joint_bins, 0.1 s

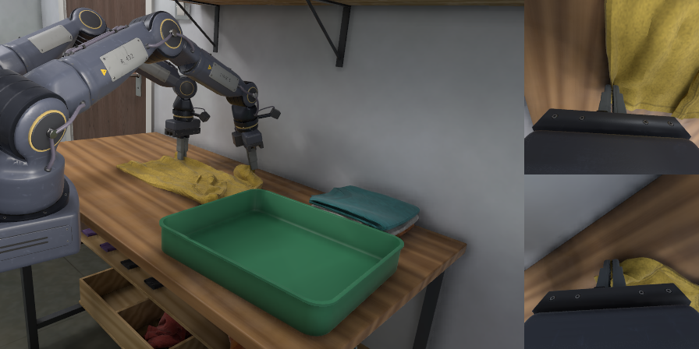R joints -28 76 -35 47 14 48 32, 704 -27 47, 31 3 -95, -34 -93 -14, 4. L joints 12 61 21 65 -44 63 -58, 610 219 21, -1 0 -100, -98 -19 1, 2. Torso joints 507. Base. Camera -84 -913 392, 65 70 -30, 75 -66 8

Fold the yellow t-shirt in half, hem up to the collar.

128 127 126 128 131 127 139 8 128 130 128 123 128 130 126 0 128 128 128 128
